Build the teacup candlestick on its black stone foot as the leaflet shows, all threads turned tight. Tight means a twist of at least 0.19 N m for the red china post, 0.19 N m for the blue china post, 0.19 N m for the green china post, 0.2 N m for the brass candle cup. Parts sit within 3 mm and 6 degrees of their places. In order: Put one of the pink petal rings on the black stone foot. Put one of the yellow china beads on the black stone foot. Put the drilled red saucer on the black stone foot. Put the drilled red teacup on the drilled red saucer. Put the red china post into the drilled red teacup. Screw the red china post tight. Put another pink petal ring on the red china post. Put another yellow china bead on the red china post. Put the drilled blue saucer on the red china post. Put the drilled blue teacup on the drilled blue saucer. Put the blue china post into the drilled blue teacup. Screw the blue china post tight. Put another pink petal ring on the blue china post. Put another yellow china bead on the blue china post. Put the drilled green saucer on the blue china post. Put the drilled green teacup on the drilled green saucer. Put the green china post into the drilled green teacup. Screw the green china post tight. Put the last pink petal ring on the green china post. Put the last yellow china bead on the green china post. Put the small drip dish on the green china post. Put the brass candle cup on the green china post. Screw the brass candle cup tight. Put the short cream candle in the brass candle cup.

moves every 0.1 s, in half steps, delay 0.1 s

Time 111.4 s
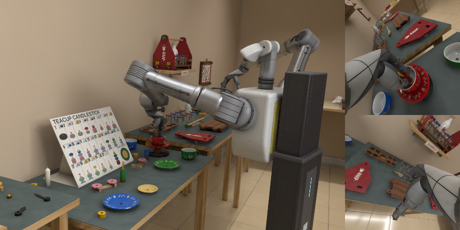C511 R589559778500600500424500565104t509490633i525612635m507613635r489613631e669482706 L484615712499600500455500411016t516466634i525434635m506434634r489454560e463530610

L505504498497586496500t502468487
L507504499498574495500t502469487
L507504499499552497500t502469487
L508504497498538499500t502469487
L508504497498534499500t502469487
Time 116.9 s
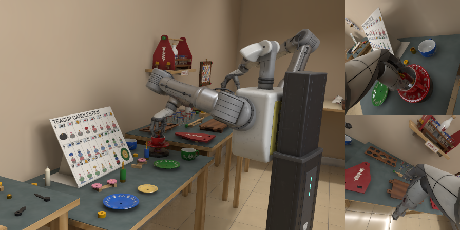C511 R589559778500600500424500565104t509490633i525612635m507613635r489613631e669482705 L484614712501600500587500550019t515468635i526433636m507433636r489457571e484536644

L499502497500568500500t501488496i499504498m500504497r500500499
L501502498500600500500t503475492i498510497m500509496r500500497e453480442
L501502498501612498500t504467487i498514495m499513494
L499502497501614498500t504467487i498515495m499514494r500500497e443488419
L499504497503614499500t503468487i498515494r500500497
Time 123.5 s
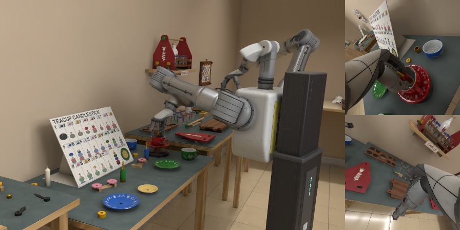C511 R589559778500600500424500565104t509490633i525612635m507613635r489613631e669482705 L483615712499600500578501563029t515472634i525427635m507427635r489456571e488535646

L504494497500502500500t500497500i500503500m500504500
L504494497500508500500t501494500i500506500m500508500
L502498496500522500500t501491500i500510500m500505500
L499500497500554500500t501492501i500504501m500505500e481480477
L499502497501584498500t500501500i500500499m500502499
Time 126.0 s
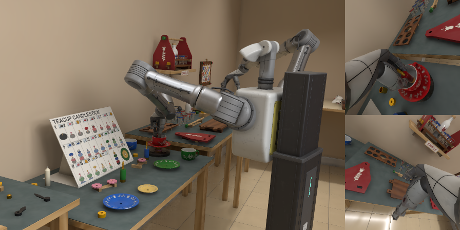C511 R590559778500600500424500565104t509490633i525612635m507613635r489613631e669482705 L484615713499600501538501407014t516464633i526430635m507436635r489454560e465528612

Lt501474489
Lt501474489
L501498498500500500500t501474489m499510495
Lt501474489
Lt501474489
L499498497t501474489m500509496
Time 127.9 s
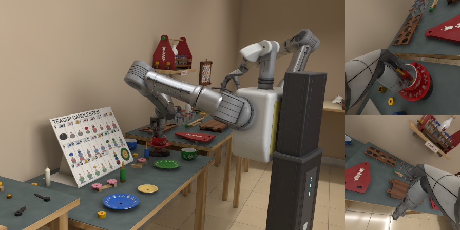C511 R589559778500600500424500565104t509490633i525612635m507613635r489613631e669482705 L484616712501600501538500408026t515470634i526425636m506429635r489455562e464528612

L508490506500478500500r500501506
L508490506500452500500r500501504
L504494502499424502500m500499500r500501503e529498558
L501498498499408502500
L501498498499402502500e549498579
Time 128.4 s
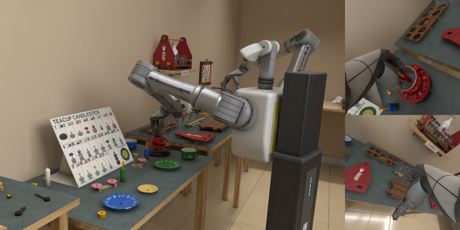C511 R589559778500600500424500565104t509490633i525612635m507613635r489613631e669482705 L485614714501600500573500431028t515471634i526427636m507427635r489456570e468528618

L501498498499402502500r500500501
L501498498499404502500e555510577
L501498498499404502500
L502498496499402502500e557520569
L502498496499402502500
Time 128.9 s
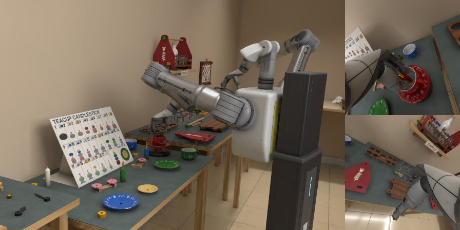C511 R589559778500600500424500565104t509490633i525612635m507613635r489613631e669482705 L485615714500600501599499513028t515471634i526427636m507427635r489456571e480529637

L501496498499406502500e557524560
L502498496497436501500
hold
L502498496500494500500
hold
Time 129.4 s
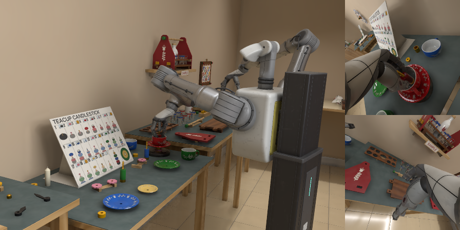C511 R589559778500600500424500565104t509490633i525612635m507613635r489613631e669482705 L485614714499600500578500563028t515471634i526427636m507427635r489456571e490533648

hold
L498498499t500499500i499502500
L497500501500502500500t501495500i499505500m500504500
L498500499500510500500t501492500i500506500m500507500
L499498497500522500500t501495500i500506500m500510500e497490496
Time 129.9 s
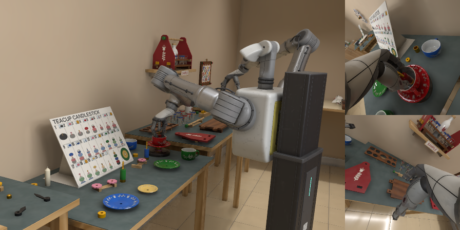C511 R589559778500600500424500565104t509490633i525612635m507613635r489613631e669482705 L485615714500600500578500562023t515469634i525430636m507429635r489456571e490534648

L499498497500554500500t500501500i500506500m500505500
L499500497500584500500t501494498i499503499m500502499
L502502496502580501500t502480494i499507497m500507496r500500498
L502502496502560501500t504468488i498512495m499512494r500500497e471486465
L501502498501544498500t504466486i498515494m499514493r500500497
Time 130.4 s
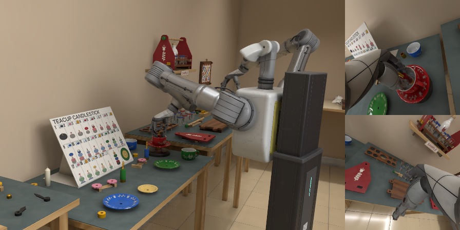C511 R589559778500600500424500565104t509490633i525612635m507613635r489613631e669482705 L485615714499600500599501512017t516466634i525434635m507433635r489456570e484529641

L499504497501534498500t503468487r500500497
L497502496501520498500t503470487r500500497
L497502496500508500500t503470488r500500497
Lt503470488r500500497
Lt503470488r500499497
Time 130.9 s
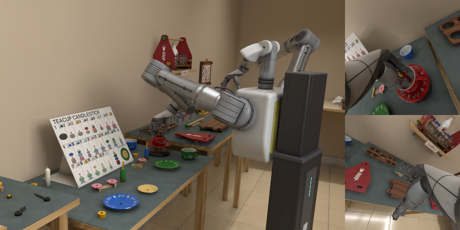C511 R590559778500600500424500565104t509490633i525612635m507613635r489613631e669482705 L485615714499600500600501491014t516465634i526434635m505433635r489456565e480527636

L497502496501504498500t503470488r500499497
L497502496501516498500t502470488r500499497
L496502498500530500500t502470487r500499498
L496502498500536500500t502470488e482498477
L496502498500534500500t502470488r500498499
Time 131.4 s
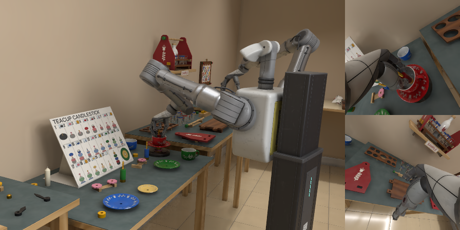C511 R589559778500600500424500565104t509490633i525612635m507613635r489613631e669482705 L485615714499600500597501478014t516464634i526434635m505433635r489455561e478527634

L497502496501530498500t502471488
L497502496501526498500t502471487i497516494
L499502497501516498500t501471488m502515493
Lt501471488m502514494
L498502499t501472488
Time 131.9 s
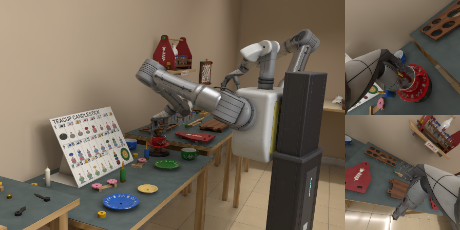C511 R589559778500600500424500565104t509490633i525612635m507613635r489613631e669482705 L485615714500600500591501459014t516464633i527434635m504433635r489453560e474526629

Lt501471488i496516494
L501498498500500500500t501471488
Lt501471488
Lt500472488
Lt500472488
Lt500476491i497515495m501513494
L498500499501504498500t500490497i499506498m501505498
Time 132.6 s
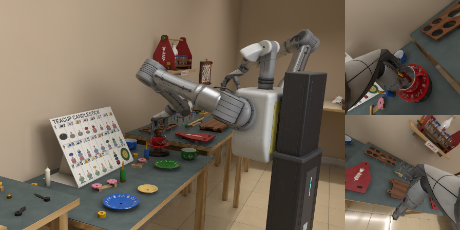C511 R589559778500600500424500565104t509490633i525612635m507613635r489613631e669482705 L485615714499600500592501460014t516464633i526433635m505433635r489453560e475526629

L498502499t500501500i500499500m500499500
L498502499501504498500
L500502500i500499500
Lt500500499i500499500m500499500
Lt500501500i500498500m500498500
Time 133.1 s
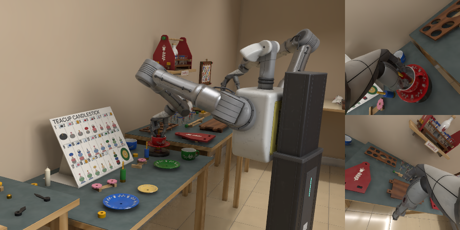C511 R589559778500600500424500565104t509490633i525612635m507613635r489613631e669482705 L485615714500600500591500458018t516466634i526432635m504431635r489453560e474527629

Lt499505500i500496500m500495500r500501502
Lt499505500m501494500r500502506
Lt499504500m502497500r500503507
Li499499500r500502507
Lr500501505
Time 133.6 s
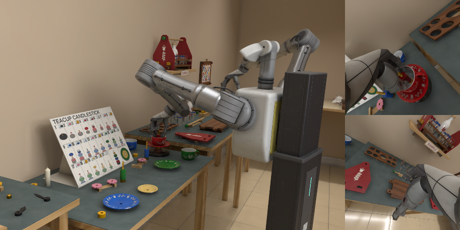C511 R589559778500600500424500565104t509490633i525612635m507613635r489613631e669482705 L485615714500600501591500458028t515472634i526428635m506426635r489456566e474527628

Lm501499501
L499492497t499503501i500496500m502495501r500500502
L499474497t499507500i500492500m502490500
L501454498t498510500i500490500m501489500
L502434496t498511500i500489500m499490500
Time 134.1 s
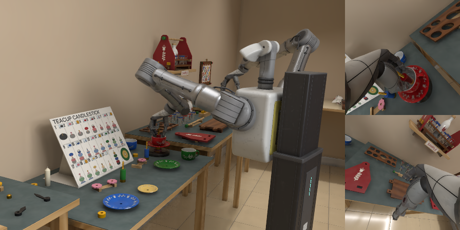C511 R589559778500600500424500565104t509490633i525612635m507613635r489613631e669482705 L485612714500600501591500458039t514476634i525422635m508419635r489456571e474526628

L498432495t498510500i500490500m499491500e507458486
L494446490500498500500t499507500i500493500m499495500e506466488
L484468478500494500500e498476481
L466486456500490500500
L451494434500488500500
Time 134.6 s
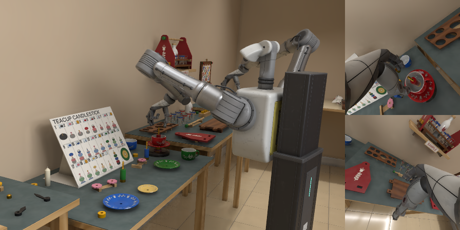C511 R589559778500600500424500565104t509490633i525612635m507613635r489613631e669482705 L483600711500600501592500461062t512488634i525410635m507410635r489456571e475516623

L439502417500486500500
L434504410500484500500e468498427
L432508409500482500500e470498426
L435510408499482502500e473502426
L437512405497484501500e475506422
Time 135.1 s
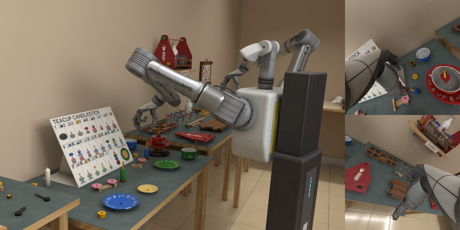C511 R589559778500600500424500565104t509490633i525612635m507613635r489613631e669482705 L466601690500600502597500474062t512488634i525410635m507410635r489456571e466515605

L439510404498484499500e478506419
L440508402500484500500e483504415
L444510399500484500500
L448512399498484499500
L451510398498484499500
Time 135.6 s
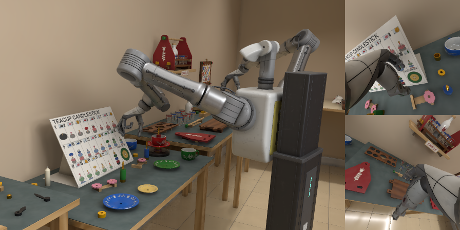C511 R589559778500600500424500565104t509490633i525612635m507613635r489613631e669482706 L450604664500600501599500488062t512488634i525410635m507410635r489456571e461516582

L456510397499484502500e501506415
L458510393499482502500e507504416
L463510393500482500500e510508415
L465510392498484499500e513512412
L468510391498484499500e518512413
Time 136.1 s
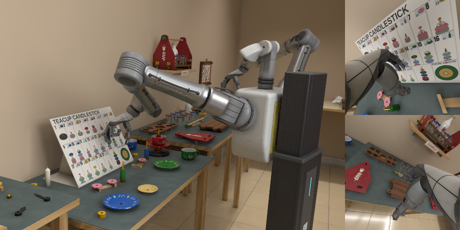C511 R589559778500600500424500565104t509490633i525612635m507613635r489613631e669482706 L439607637500600501600500504062t512488634i525410635m507410635r489456571e461519558

L471510391500484500500e524514413
L473512390499484502500
L478512390499484502500
L482512390498482499500
L485518389498482499500
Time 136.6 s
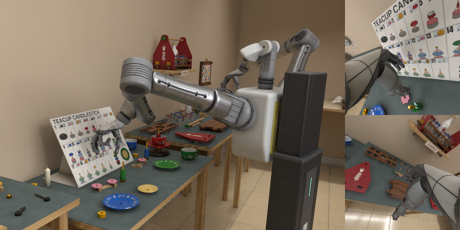C511 R589559778500600500424500565104t509490633i525612635m507613635r489613631e669482706 L431610608499600501598500518062t512488634i525410635m507410635r489456571e468523533

L485528393500482500500
L487544403500482500500
L488562422500480500500
L492568446497482501500
L498558474499488502500
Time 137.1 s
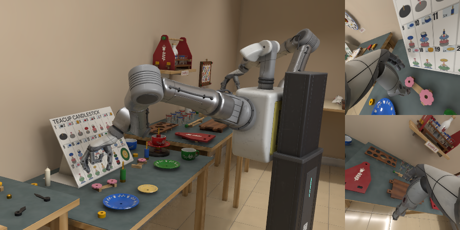C511 R589559778500600500424500565104t509490633i525612635m507613635r489613631e669482706 L428622583500600501594500535062t512488634i525410635m507410635r489456571e477528517

L501538489499492502500
L502518496
hold
hold
hold
hold
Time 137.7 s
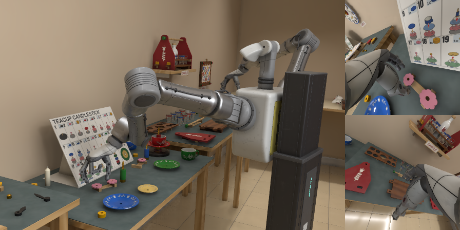C511 R589559778500600500424500565104t509490633i525612635m507613635r489613631e669482706 L427629581499600500592501539062t512488634i525410635m507410635r489456571e474530520

hold
L502496501
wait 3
L503508499t501495500i500503500m500503500
L503516499t501493500i500505500m500505500
L503524499501500498500m500505500e491514509
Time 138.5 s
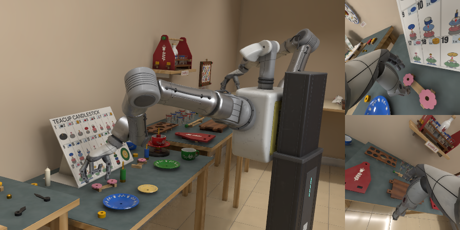C511 R589559778500600500424500565104t509490633i525612635m507613635r489613631e669482706 L427629581499600500592501539061t512488634i525411635m507410635r489456571e474530520

L503526499t501496500i500505500m500505500e492518503
L503524499t501497500i500505500m500505500e491516504
L501520498t501497500i500505500m500505500e491508509
R503500499 Lt501497500i500505500m500505500
Lt501496500i500505500m500505500
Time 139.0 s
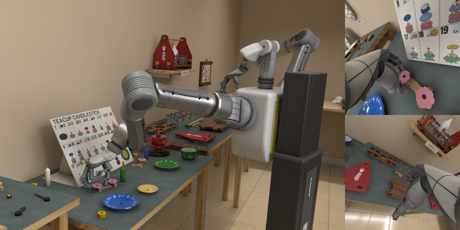C511 R589559778500600500424500565104t509490633i525612635m507613635r489613631e669482706 L428636581500600500592500539045t514480634i525419635m507419635r489456571e472534522

L503498499i500505500m500505500
Lt501496500i500505500m500505500
Lt500500501i500505500m500505500
Lt500498500i500501500m500502500
Lt501490498i500503499m500504498r500500498
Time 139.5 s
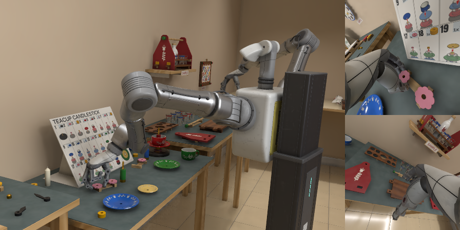C511 R589559778500600500424500565104t509490633i525612635m507613635r489613631e669482706 L428636581500600500592500539036t514477634i526425636m507425636r489456571e472534522

Lt502481495i499506498m500506497r500500497
Lt502480495i499508498m500508497r500500497
Lt501481496i499510498m500510497r500500497
Lt501482496r500500497
Lt501482496r500500497
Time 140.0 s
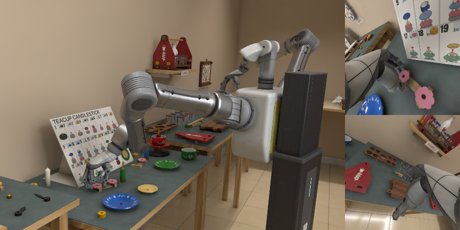C511 R589559778500600500424500565104t509490633i525612635m507613635r489613631e669482706 L428636581500600500592500539033t514475634i526426635m507425635r489456568e472534522

L500496500t501482496r500500497
L502480501t501481496r500499497
L503464508500502500500t501481496r500499497
L506450532500506500500t501481496
L510444559500508500500t502481495r500499498
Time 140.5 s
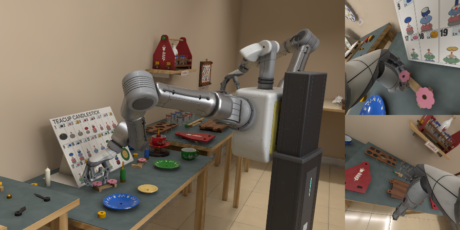C511 R589559778500600500424500565104t509490633i525612635m507613635r489613631e669482706 L428633582500600500592500539033t514475634i526426635m507425635r489455563e473533521

L514450583500510500500t502481495
L516462596500510500500t502481495r500499499
L517470603500510500500t502481496r500499499e460490578
L519474604500508500500t502482496
L520476605500508500500t502481496
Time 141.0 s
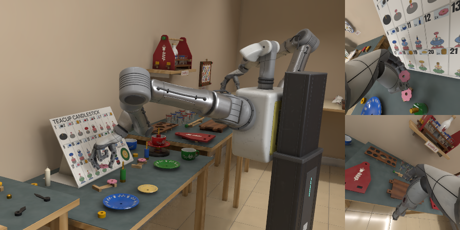C511 R589559778500600500424500565104t509490633i525612635m507613635r489613631e669482706 L431622604500600500595500531033t514475634i526426635m507425635r489454561e467530532

L523478604500508500500t502481495
L528478604500510500500t502481495e473492596
L530480603500510500500t502481495e478490596
L530478603502510501500t502481495e484490593
L534478601502508501500t502482496
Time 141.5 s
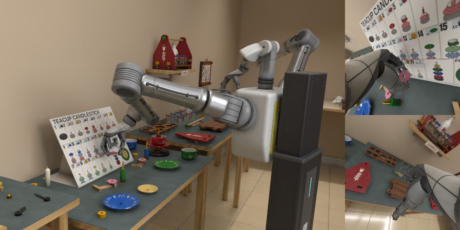C511 R589559778500600500424500565104t509490633i525612635m507613635r489613631e669482706 L437616631500600500597500523033t514475634i526426635m507425635r489454560e459528556

L538476598500508500500t502482496
L542478598500510500500t502481495
L545478597503510499500t502481495e504490592
L546478595503508499500t502481495e510490595
L549476593500508500500t502482495e513492592
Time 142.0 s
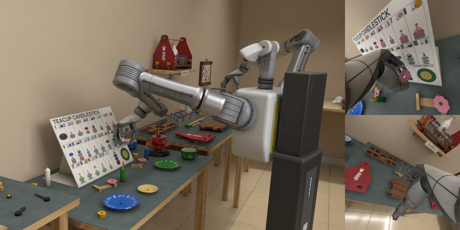C511 R589559778500600500424500565104t509490633i525612635m507613635r489613631e669482706 L447611658500600500599500515033t514475634i526426635m507425635r489454560e458526581

L552478592500510500500t502482495e518494592
L555478591502510501500t502481495e523494591
L556478587502508501500t502481496e527496588
L560478585500508500500t502482496e530498585
L563478584501510498500t502482496e534498583
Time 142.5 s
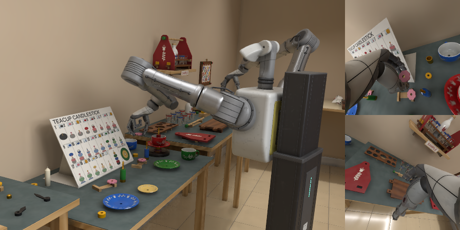C511 R589559778500600500424500565104t509490633i525612635m507613635r489613631e669482706 L461605683500600500600500507033t514475634i526426635m507425635r489454560e463523604

L564480585503510499500t502481495e539498583
L564480582502508501500t502481495
L564482578502508501500t502481495
L558490570502510501500t502481496
L542498553t502482496
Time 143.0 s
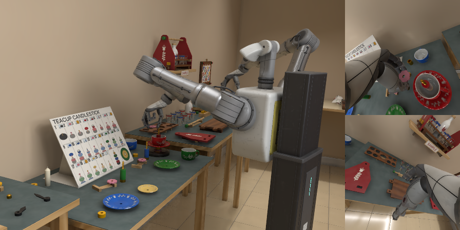C511 R589559778500600500424500565104t509490633i525612635m507613635r489613631e669482705 L478601706500600500600500499033t514475634i526426635m507425635r489454560e473523625

L527504532501504498500t502482495
L512504513501504498500t502481495
Lt502481495
L500498496502500501500t502481496
hold
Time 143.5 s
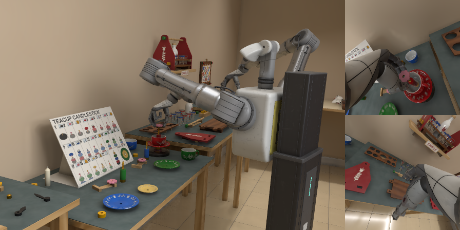C511 R589559778500600500424500565104t509490633i525612635m507613635r489613631e669481705 L485601714500600500600500495033t514475634i526426635m507425635r489454560e478525633

L501498498
hold
L499502497
L498506495
L498508495
